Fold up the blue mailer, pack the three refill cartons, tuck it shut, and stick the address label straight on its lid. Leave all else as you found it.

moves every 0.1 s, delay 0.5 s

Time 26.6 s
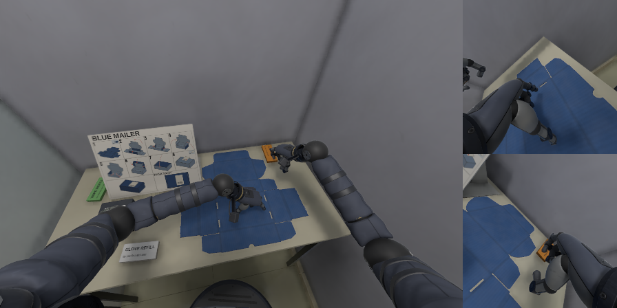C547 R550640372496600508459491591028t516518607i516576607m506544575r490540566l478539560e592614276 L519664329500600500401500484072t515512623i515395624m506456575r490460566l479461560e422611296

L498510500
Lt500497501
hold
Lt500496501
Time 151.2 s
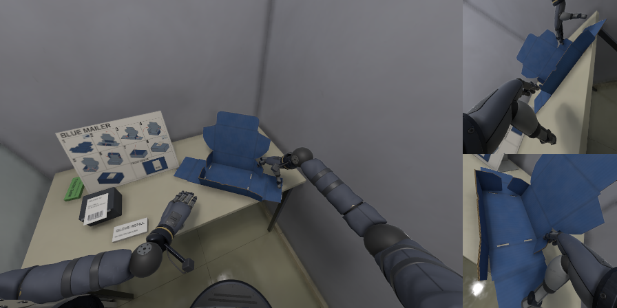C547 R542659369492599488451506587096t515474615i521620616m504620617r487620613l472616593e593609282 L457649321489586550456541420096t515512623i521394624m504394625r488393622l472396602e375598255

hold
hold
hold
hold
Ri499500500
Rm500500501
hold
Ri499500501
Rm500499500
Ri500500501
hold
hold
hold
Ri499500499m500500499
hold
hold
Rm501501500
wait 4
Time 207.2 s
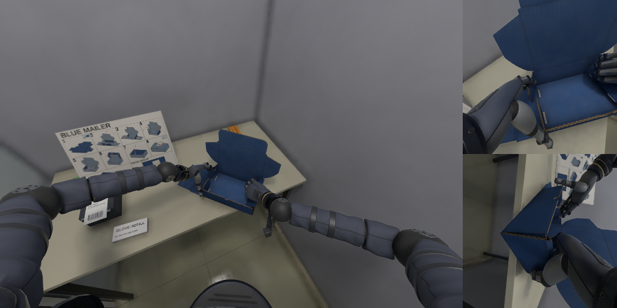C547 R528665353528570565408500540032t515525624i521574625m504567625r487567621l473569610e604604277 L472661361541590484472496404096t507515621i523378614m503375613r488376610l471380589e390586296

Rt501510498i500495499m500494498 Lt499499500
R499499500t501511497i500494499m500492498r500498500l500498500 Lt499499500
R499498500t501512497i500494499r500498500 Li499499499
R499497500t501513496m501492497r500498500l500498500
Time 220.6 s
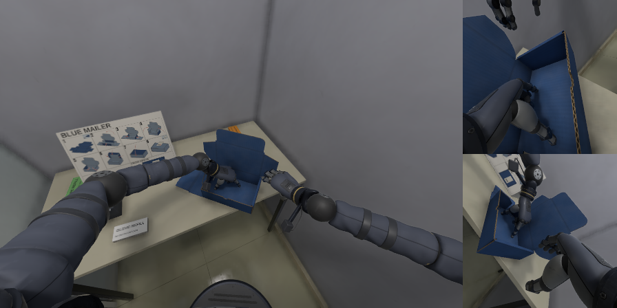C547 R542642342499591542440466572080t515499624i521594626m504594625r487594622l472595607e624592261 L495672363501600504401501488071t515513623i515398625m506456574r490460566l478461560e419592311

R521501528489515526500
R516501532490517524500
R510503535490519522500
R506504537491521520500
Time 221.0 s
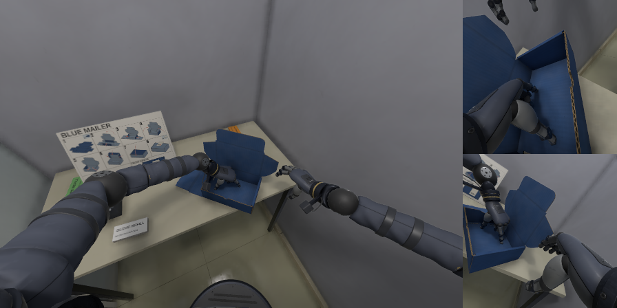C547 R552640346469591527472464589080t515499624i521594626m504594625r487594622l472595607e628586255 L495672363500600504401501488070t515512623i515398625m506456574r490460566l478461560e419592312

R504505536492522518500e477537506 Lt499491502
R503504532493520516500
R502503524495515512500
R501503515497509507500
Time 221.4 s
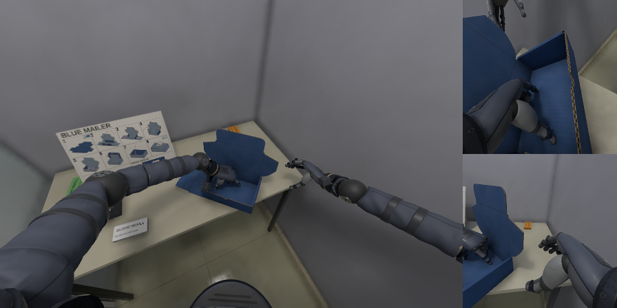C547 R561639357440577523506476597080t515499624i521594626m504594625r487594622l472595607e628584259 L495672363501600504401501488069t515512623i515399625m506456574r490460566l478461560e419592311

R501502507498504503500
R500501503 Lt499492502
hold
Lt500492502
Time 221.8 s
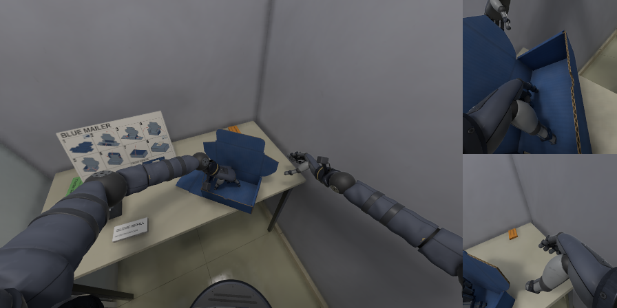C547 R562640373429561535540494592080t515499624i521594626m504595625r487594622l472595607e620597262 L495672363501600504401501488069t515512623i516399625m506456574r490460566l478461560e419592311

Li500510502
hold
R499501502
hold
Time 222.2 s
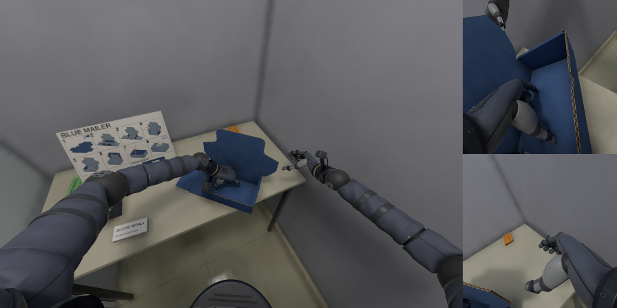C547 R563640376428557539548500588080t515499624i521594626m504595625r487594622l472595607e616601263 L495672363501600504401501488069t515512623i516399625m506456574r490460566l478461560e419592311

R500501502
Lt500493502
hold
hold
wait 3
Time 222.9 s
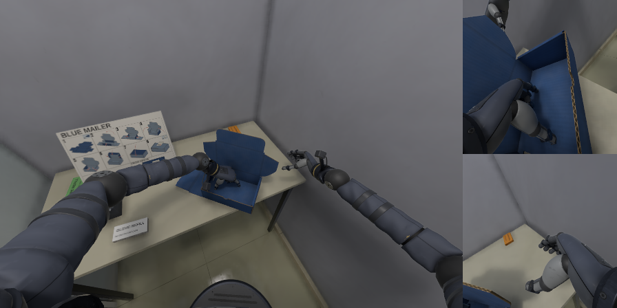C547 R563640377428557539547500588080t515499624i521594626m504595625r487594622l472595607e616601263 L495672363501600504401501488069t515512623i515399625m506456574r490460566l478461560e419592311

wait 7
Lt500493501
hold
R499501502 Lt500494501
R494501502 Lt500495501
R489501502500501500500 Lt500496500
R482501503
R477500503
R478500500 Lt500496501
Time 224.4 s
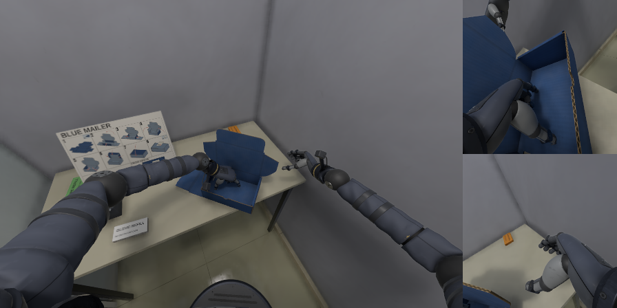C547 R563640377428557539547500588080t515499624i521594626m504595625r487594622l472595607e616601263 L495672363501600504401501488069t515512623i515399625m506456574r490460566l478461560e419592311

R483500496 Lt500496501
R489501490
R493501485
R494502483 Lt500496501
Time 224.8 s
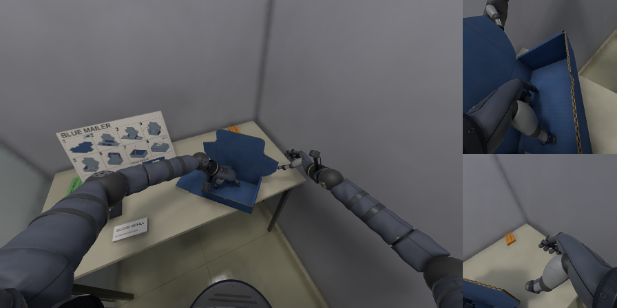C547 R557640377428557539548500588080t515499624i521594626m504595625r487594622l472595607e613605264 L495672363501600504401501488069t515511622i515399625m506456574r490460566l478461560e419592311

R493502484 Lt500497501
R490503485
R488504486
R486505488 Ll501500499
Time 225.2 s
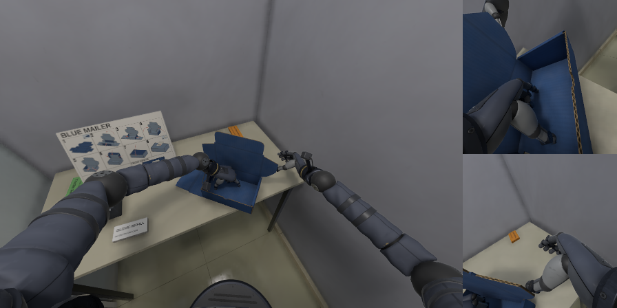C547 R550640374428557540548500588080t515500624i521594626m504595625r487594622l472595607e609609262 L495671363501600504401501488068t515511622i515400625m506456574r490460566l478461560e419592311

R484504491t501496500e492508494
R484503494t501494499e493507497 Lt502497500
R487503497t502493499 Ll500501500
Rt503493499 Lt503497501
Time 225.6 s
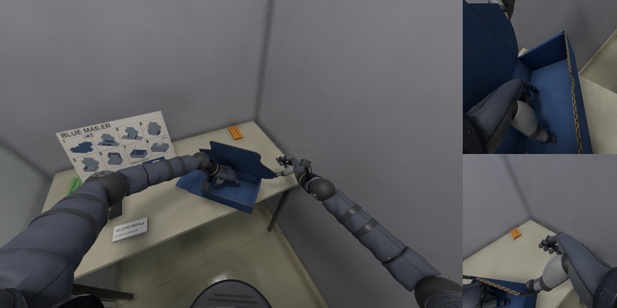C547 R547640367428557540548500588077t514502625i521594626m504595625r487594622l472595607e608612256 L495671363501600504401501488068t515511623i515400625m506456574r490460566l478461560e419592311

R497501501t503493499
Rt504493499 Lt504496502
Lt504496501
Rt503493500
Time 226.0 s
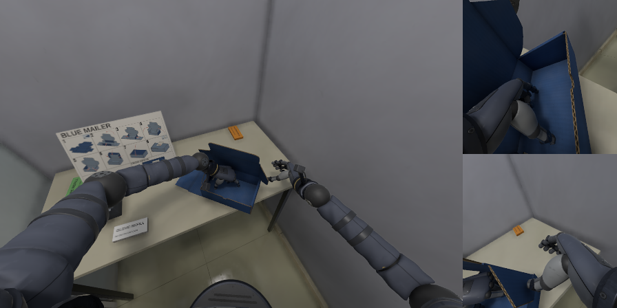C547 R541641363428557540548500588076t513503625i521594626m504595625r487594622l472595607e605615253 L495671363501600504401502488068t513511622i515401625m506456574r490460566l479461559e418592311

hold
Lt504497501
Ll500499500
Lt505497501
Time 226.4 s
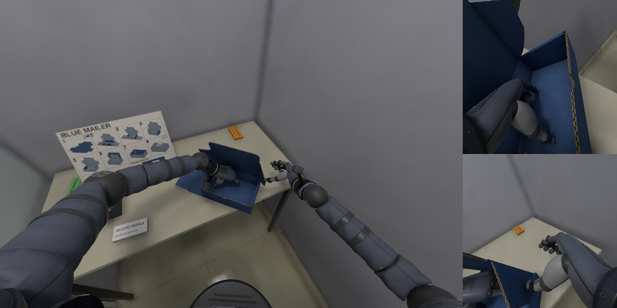C547 R541642363428557540548500588079t514501624i521594626m504595625r487594622l472595607e605616253 L495671363501600504401502488068t514511623i515401625m506456574r490460566l479461560e418592311

Rt502496499
Lt505497500
Rt501497499 Li501508502
Ll501500500
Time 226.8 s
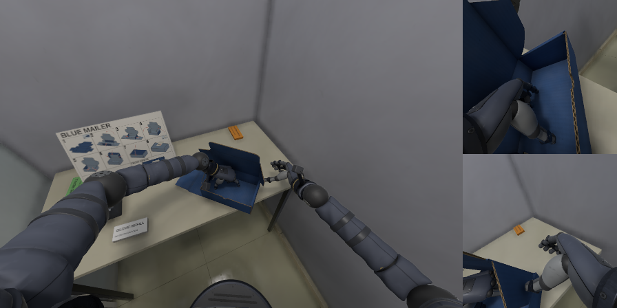C547 R541642363428557540548500588081t516498625i521594626m504595625r487594622l472595607e605616253 L495671363501600505401502488068t514511623i515401625m506456574r490460566l479461560e418592311

Lt506498501
Rt501497499 Lt505498501
Rt501498499
Ll500501500
R498502500t499506500i500496499m500495500r500495500l500496502 Lt504498500i500507501
R497503497500502500500t499507501i500496500
R493504495t499507501i500496500m500495500r500495500l500496502 Lt503498500
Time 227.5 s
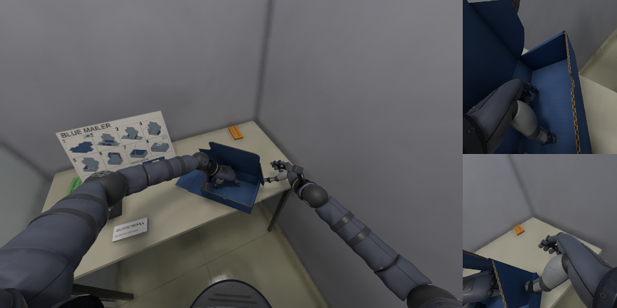C547 R540642363428557540548500588081t516498624i521594626m504595625r487594622l472595607e605616253 L495671363501600505401502488067t516511622i516401626m506456574r490460566l479461560e419592311

R487504496t500506500i500494500m500495500r500495500l500494501
R484503499t500504500i500495500m500495500r500495500l500494501 Lt502497501
R483502501t500504500i500495500m500495500r500495500l500497500 Lt503497501
R485500503t501504500i500495500m500495500r500495500l499502499
R486497505t501504500i500495500m500495500r500495500
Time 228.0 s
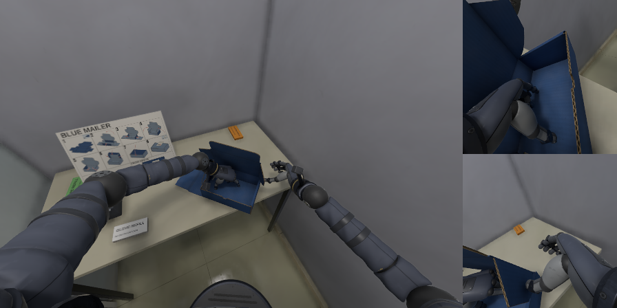C547 R540642362428557540549500587073t515503624i521590625m504591625r487591622l472592608e604617252 L495671363501600505401502488067t517510622i516401625m506456574r490460566l479461560e419592311

R487496508t501504500i500495500m500495500r500495500l499504498 Lt502498500l500499500
R488495510t502504500i500495500m500495500r500495500l499508498 Lt502498500
R490495512i500495500m500495500r500495500
R494496513t502503500i500495500m500495500r500495500 Lt503498501
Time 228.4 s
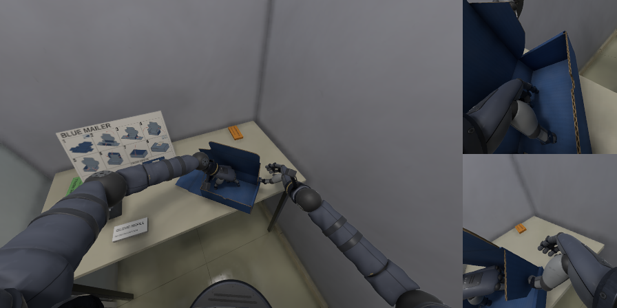C547 R534642360429557541549500587060t514511624i521585625m504585625r487585622l473582611e599621251 L495671363501600504401501488067t516511623i515401625m506456574r490460566l479461560e419592311

R496497514t501503500i500495500m500495500r500495500 Lt502498500
R497498513i500495500m500495500r500495500
R497499511t501498501i500495500m500495500r500495500
R496500508i500495500m500495500r500495500 Lt502497501
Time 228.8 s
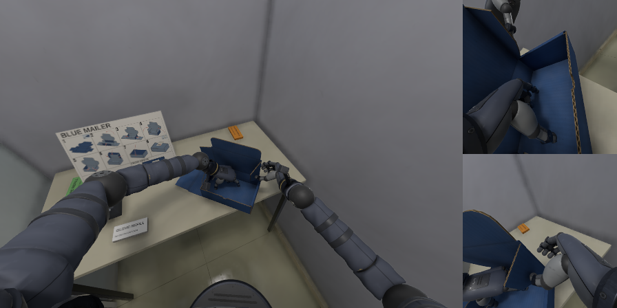C547 R529640363429557541549500587048t513516624i521579625m504579625r487579622l473584611e595622255 L495671363501600504401501488067t517510623i516401625m506456574r490460566l479461560e419592311

R496501506i500495500m500495500r500495500e498498506
R496502505t502499500i500495500m500495500r500495500
R497502505i500495500m500495500r500495500
R497502504i500495500m500495500r500495500
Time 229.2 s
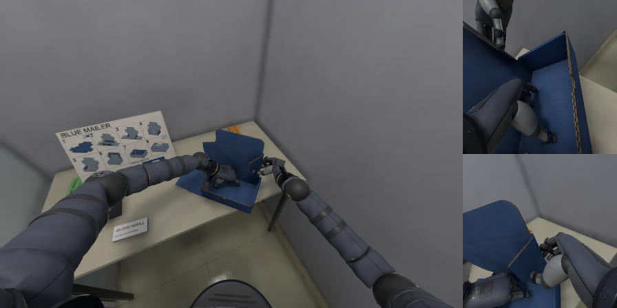C547 R527639368429557541549500587038t513520624i521572625m504573625r487573622l472590609e593622260 L495671363501600504401502488067t517511622i515402625m506456574r490460566l479461560e419592311

R497502504i500495500m500495500r500495500 Lt502498500
R497502504i500495500m500495500r500495500
R497502503i500494500m500495500r500495500
R498501503i500494500m500495500r500495500 Lt502497501
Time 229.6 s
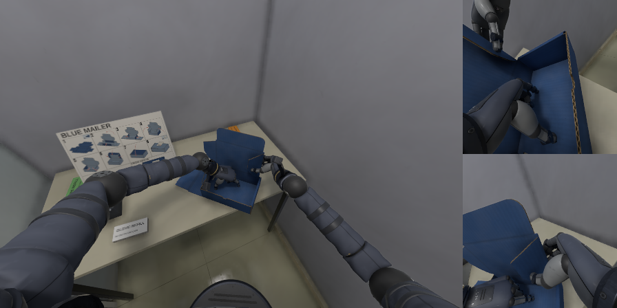C547 R526639370429557541549500587035t513517624i521566625m504567625r487567622l472590609e592622262 L495672363501600504401501488067t517510623i515402625m506456574r490460566l479461560e419592311

R498501503i500494500m500495500r500495500
R498502502i500494500m500495500r500495500
Rm500495500r500495500
Rt502507499i500496498m500499499r500494500 Lt502498500
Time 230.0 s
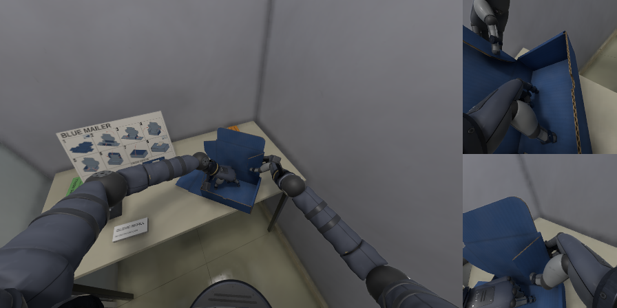C547 R525639371429557541549500587030t514516624i521560626m504561625r487561622l472590609e591622263 L495672363501600504401501488066t517510623i515401625m506456574r490460566l479461560e419592311

Rt502520497i500492496m500497498
Rt503532492i499487493m501495496r501496498l501499500
Rt503531491i499486493m501494497r501494497 Lt503498500
R500500501t502519494i499487495m500494498r501493497 Lt502498500
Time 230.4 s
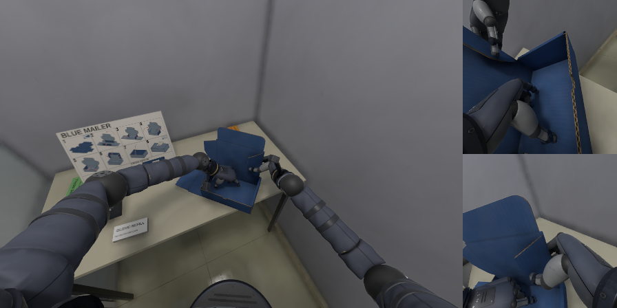C547 R524639372429557541550500587024t514516624i521554626m504555625r488555622l472590609e590622263 L495671363501600504401501488066t517510623i515402625m506456574r490460566l479461560e419592311

Rt502519494i498485494m500494498r501493497l500498501
Rt502521493i497484493m500494498
Rt503524491i500482491m501491497r501493496
Rt503526491l500501500
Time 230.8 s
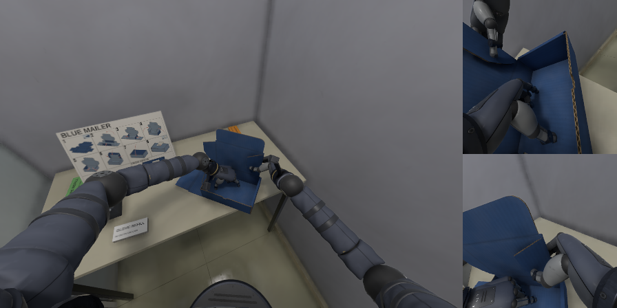C547 R524640371429557541550500587006t515529623i521548624m504551623r488550622l472590609e590622263 L495671363501600504401502488066t517510622i516401625m506456574r490460566l479461560e419592311

hold
Ri498484492
hold
hold
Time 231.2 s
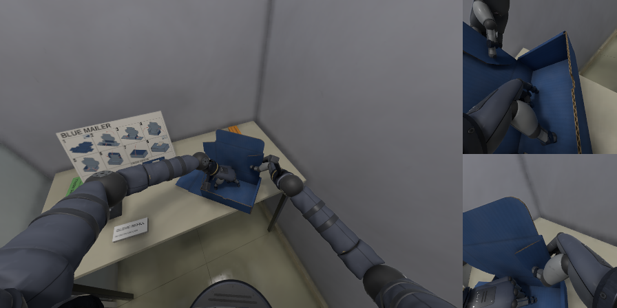C547 R524640372429557541550500587004t514529623i519547624m504549623r488549622l472588610e590622263 L495672363501600504401501488067t517510622i516401625m506456574r490460566l479461560e419592311

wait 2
R499501499t501515496i498492497m500495498r501496498
R499500496t500501500i500499500m500499500r500499500l501500500
R500500495t500499500i500501501m500501500r500501500l500501500
R502500496t500498500i501503501m500503500r500502500l500503499
R503500496t501498499i500505501m500504499r500505500l500504499
R504500495t501495500i501511500m500510501r499510499l500507497
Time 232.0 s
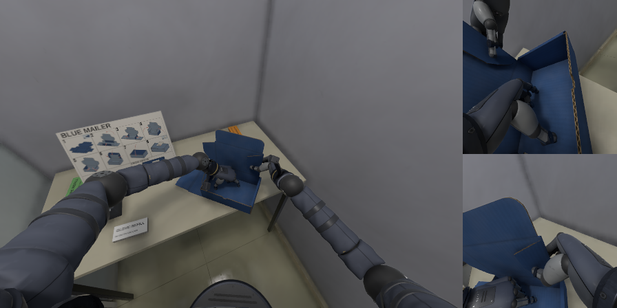C547 R524640371429557541549500587003t514529623i522546624m505547624r487549621l471588610e590622263 L495672363501600504401502488067t517510622i515401625m506456574r490460566l479461560e419592311

R506500495t501487500i501527499m500522500r500523500l500511495
R506500496t501479500i500535497m500527500r500528499l500509496
R505500495t502479499i498530497m500516499r501516499l500508496
R505500495t502484499i498511500m499510500r501508499l502505497
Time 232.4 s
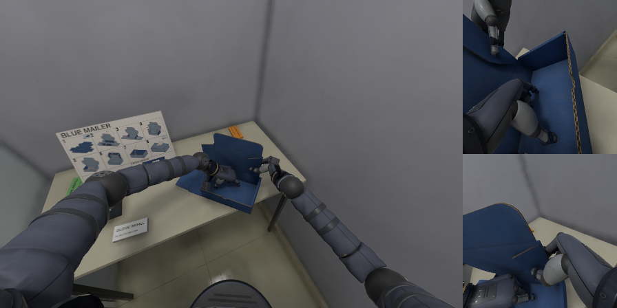C547 R524639369429557541549500587008t514525624i522547625m505550625r487551622l471589609e590623261 L495671363501600504401501488067t517510622i516401625m506456574r490460566l479461560e419592311

R506500496i499499502l502502499
R506500496t500501500i500495502l501500500
R507500497t499507501l500498501
R508500498t499508501l500497502
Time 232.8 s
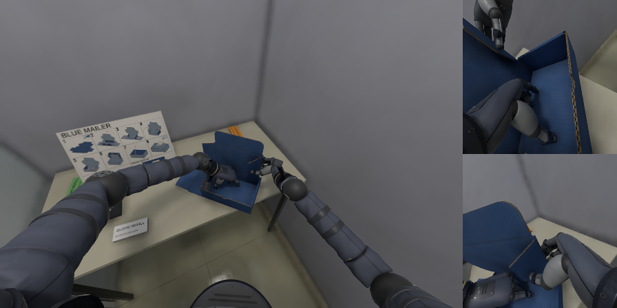C547 R526639367429557541550500587043t514512624i523571625m505570625r486573622l470600605e592623259 L495672363501600504401501488067t517510622i515401625m506456574r490460566l479461560e419592311

R507501500l500496502
R506501500l500495502
R506501501l500495502
R506501501t500501500l500496502
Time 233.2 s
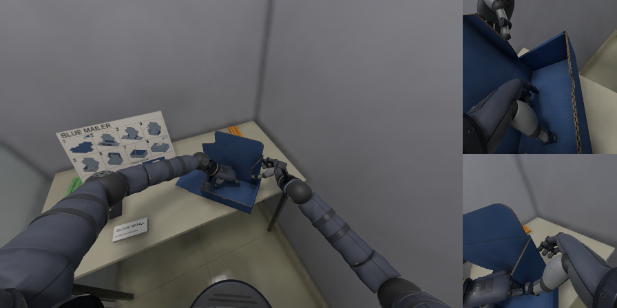C547 R529639364429557541550500587068t516498623i521581625m504579625r487580621l472603603e595622257 L495672363501600504401501488067t517510622i515401625m506456574r490460566l479461560e419592311

R505501500l500497501
R505501500t500501500l500498501
R505500500t500503500l500496501
R505501500t500505500
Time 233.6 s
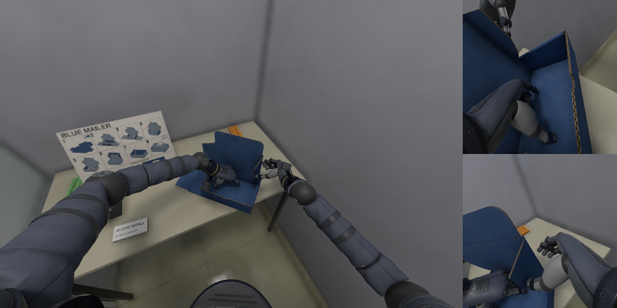C547 R532639363429557541550500587060t515505624i521580625m504580625r487580621l472597606e597621255 L495672363501600504401501488067t517510622i515401625m506456574r490460566l479461560e419592311

R506501499t500506500l500495500
R509501497t500506500l499497500
R513501494
R517501491500499498500l500497500e519489491
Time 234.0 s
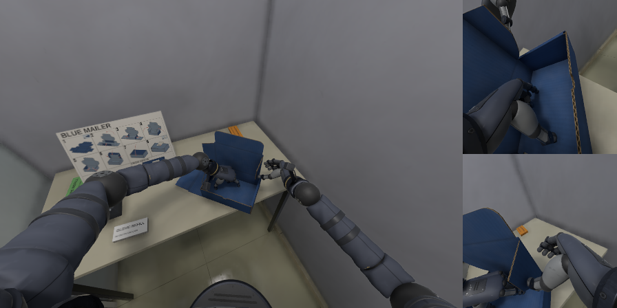C547 R534639363429557541550500587059t515506624i521580625m504580625r487580621l472591609e599620254 L495672363501600504401501488067t517510622i515401625m506456574r490460566l479461560e419592311

R521498491501495494500e528479495
R523494494503490489500e534469501
R523489499504486484500
R521486503505484481500
